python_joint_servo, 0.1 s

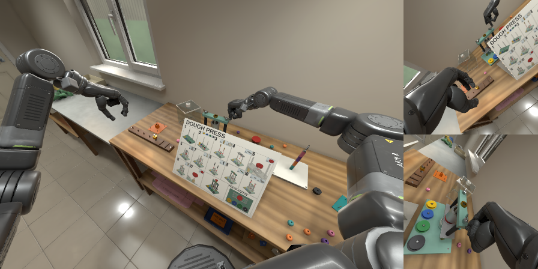R joints 87 58 -91 81 89 -39 -2, 615 -332 209, 16 7 -98, 90 39 18, 0, tips 21 44 81, 18 45 124, 6 43 74, -10 40 66, -22 38 60. L joints 74 25 -30 71 69 -96 -24, 588 174 338, 0 0 -100, -58 82 0, 27, tips 15 -26 125, 24 -68 125, 6 -68 125, -10 -40 66, -21 -39 59. Torso joints 360. Base. Head -15 42. Camera 82 -28 638, 71 -19 -68, -26 -97 0
right.servo_j([1.513, 1.016, -1.583, 1.405, 1.556, -0.672, -0.027])
right.gripper.move(0.000)
right.move_thumb(0.021, 0.044, 0.081)
right.move_index(0.018, 0.045, 0.124)
right.move_middle(0.006, 0.043, 0.074)
right.move_ring(-0.010, 0.040, 0.066)
right.move_little(-0.022, 0.038, 0.060)
left.servo_j([1.285, 0.436, -0.530, 1.243, 1.202, -1.683, -0.424])
left.gripper.move(0.027)
left.move_thumb(0.015, -0.026, 0.125)
left.move_index(0.024, -0.068, 0.125)
left.move_middle(0.006, -0.068, 0.125)
left.move_ring(-0.010, -0.040, 0.066)
left.move_little(-0.021, -0.039, 0.059)
torso.move(0.360)
base.move(0.000, 0.000, 0.000)
head.move(-0.261, 0.734)

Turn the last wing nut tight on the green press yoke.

right.servo_j([1.516, 1.007, -1.564, 1.378, 1.599, -0.696, -0.077])
right.move_thumb(0.021, 0.044, 0.080)
right.move_index(0.022, 0.028, 0.115)
right.move_middle(0.006, 0.044, 0.074)
left.servo_j([1.286, 0.435, -0.531, 1.242, 1.201, -1.683, -0.423])
left.move_index(0.024, -0.067, 0.125)
left.move_little(-0.022, -0.039, 0.059)
base.move(0.000, 0.000, 0.001)
